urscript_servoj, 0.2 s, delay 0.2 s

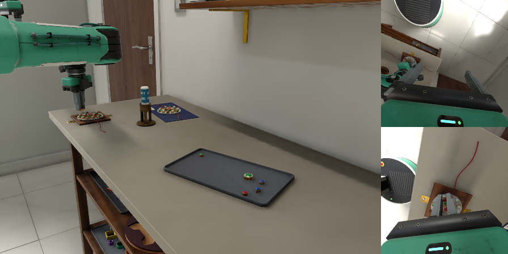R joints 86 -12 -98 65 -91 82 -29, 562 205 842, 0 -1 -100, 96 27 0, 11. L joints 152 72 -129 119 115 -100 44, 427 391 1112, 0 0 -100, 0 100 0, 110. Torso joints 571. Base. Camera -56 -948 1174, 70 64 -32, 67 -74 0
servoj([1.5056, -0.2054, -1.7029, 1.1326, -1.5800, 1.4387, -0.5060]) # right
rq_move(229) # right
servoj([2.6576, 1.2499, -2.2547, 2.0827, 2.0072, -1.7460, 0.7604]) # left
rq_move(0) # left
set_torso([0.571])
set_base([0.000, 0.000, 0.0000])

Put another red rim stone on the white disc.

servoj([1.5012, -0.2050, -1.7065, 1.1325, -1.5848, 1.4324, -0.5060]) # right
rq_move(233) # right
servoj([2.6576, 1.2512, -2.2549, 2.0824, 2.0069, -1.7464, 0.7594]) # left
set_base([0.000, 0.000, 0.0004])
